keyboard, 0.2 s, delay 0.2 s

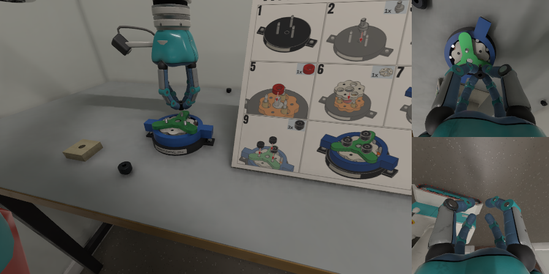R 209 569 -512, -1 100 -1, -87 -1 -49, 30, tips 0 -22 123, 21 0 123, 0 22 123, -21 0 123. L -54 120 309, 0 100 0, -84 0 55, 14, tips 0 14 123, 14 0 123, 0 -14 123, -13 0 123. Base. Head 34 34. Camera 1020, 0 57 82, 100 0 0

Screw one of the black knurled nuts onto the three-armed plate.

L> f5 s1 q2 x14
